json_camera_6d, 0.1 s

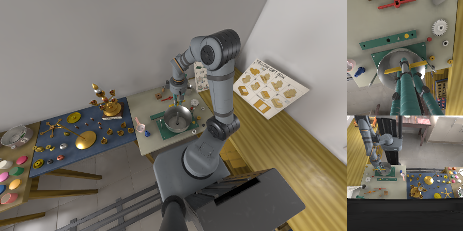R 26 -88 799, -1 51 86, 60 -68 41, 27. Base. Head -22 58. Camera 822, 0 -53 -85
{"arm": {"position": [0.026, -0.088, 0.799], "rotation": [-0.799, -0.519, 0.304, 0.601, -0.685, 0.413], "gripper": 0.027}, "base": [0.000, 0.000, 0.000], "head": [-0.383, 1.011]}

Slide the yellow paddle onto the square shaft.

{"arm": {"position": [0.027, -0.066, 0.759], "rotation": [-0.796, -0.512, 0.323, 0.605, -0.677, 0.419], "gripper": 0.019}, "base": [0.000, 0.000, 0.000], "head": [-0.381, 1.008]}
